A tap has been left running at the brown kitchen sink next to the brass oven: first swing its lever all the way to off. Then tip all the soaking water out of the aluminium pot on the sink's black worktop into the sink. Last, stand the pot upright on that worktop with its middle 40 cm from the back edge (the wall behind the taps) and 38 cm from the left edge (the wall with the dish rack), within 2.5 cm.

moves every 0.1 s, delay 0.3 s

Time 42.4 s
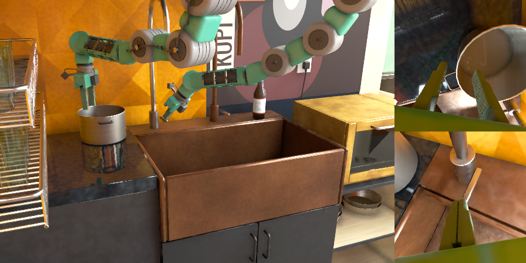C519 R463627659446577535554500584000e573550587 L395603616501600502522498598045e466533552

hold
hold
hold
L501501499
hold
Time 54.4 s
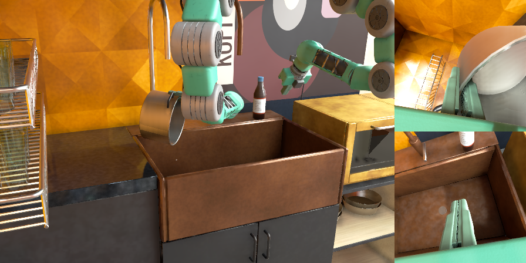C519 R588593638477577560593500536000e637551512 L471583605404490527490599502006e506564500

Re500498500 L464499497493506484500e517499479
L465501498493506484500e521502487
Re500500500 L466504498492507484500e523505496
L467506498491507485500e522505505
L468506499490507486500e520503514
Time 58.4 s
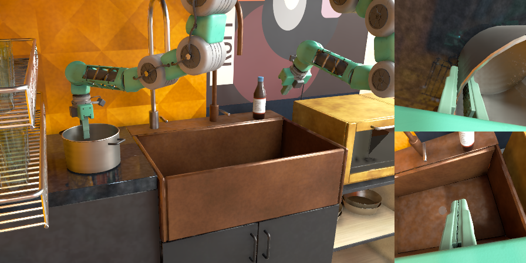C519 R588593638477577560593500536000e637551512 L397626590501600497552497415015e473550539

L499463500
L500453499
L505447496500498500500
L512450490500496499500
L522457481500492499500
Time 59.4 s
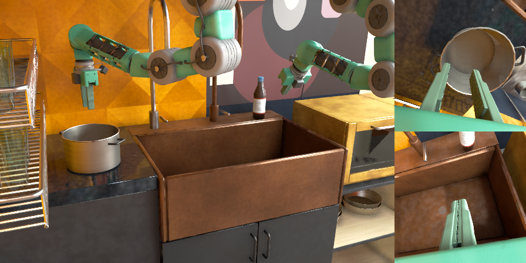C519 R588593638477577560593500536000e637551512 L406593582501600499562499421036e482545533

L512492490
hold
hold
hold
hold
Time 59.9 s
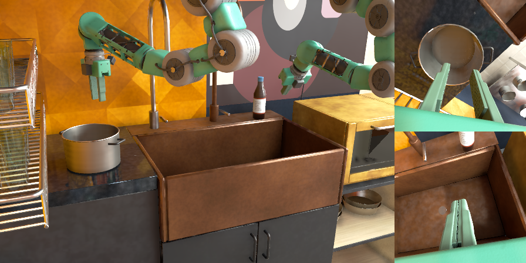C519 R588593638477577560593500536000e637551512 L417584573502600499572498431036e493545525

hold
hold
L501500499
hold
hold
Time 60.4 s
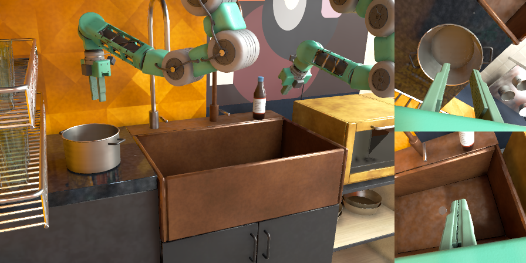C519 R588593638477577560593500536000e637551512 L417585573502600498572497431036e493544525

hold
hold
hold
hold
hold
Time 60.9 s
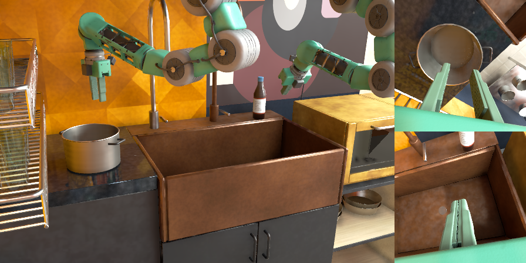C519 R588593638477577560593500536000e637551512 L417585573502600498572497430036e493544525

hold
hold
hold
hold
hold
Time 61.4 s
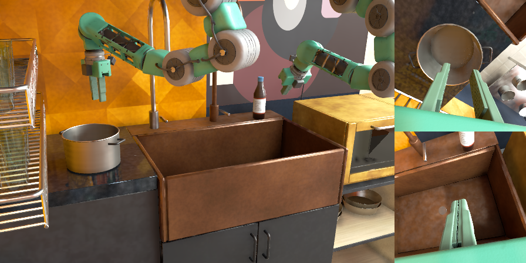C519 R588593638477577560593500536000e637551512 L417585573502600498572497430036e493544525

hold
hold
hold
hold
hold
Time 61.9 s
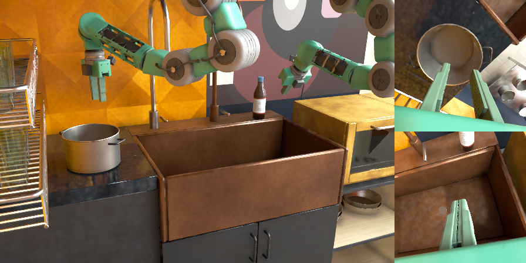C519 R588593638477577560593500536000e637551512 L417585573502600498572497430036e493544525

done
